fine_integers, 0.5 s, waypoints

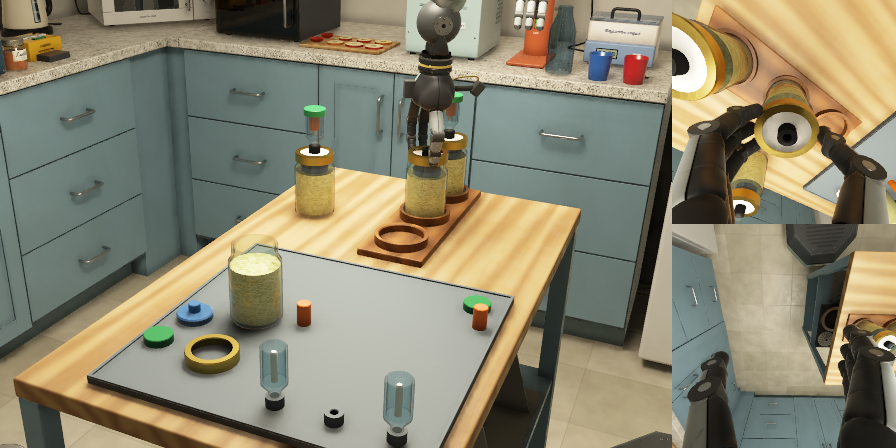R 491 -323 332, 0 0 -100, 0 100 0, 126, tips 0 -75 145, 23 74 147, 0 74 147, -23 74 147. L 613 101 146, 2 0 -100, -43 90 -1, 68, tips 0 46 145, 23 -32 146, 0 -39 146, -23 -33 147. Base. Camera 313 1489 615, 30 -87 -40, -94 -33 1
49115,-32263,33211,3,-31396,-23,12610,0,-7531,14509,2303,7363,14674,0,7363,14674,-2303,7363,14674,61315,10115,14607,-6955,30425,-57,6780,0,4620,14486,2303,-3190,14638,0,-3930,14637,-2303,-3311,14656,0,0,0

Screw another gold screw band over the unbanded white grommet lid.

49170,-32306,33218,1,-31398,-12,12610,0,-7528,14510,2303,7360,14675,0,7360,14675,-2303,7360,14675,61072,10259,14371,9573,29783,-200,5334,0,2012,14090,2303,-1741,14311,0,-2580,14468,-2303,-1869,14373,6,-2,-2
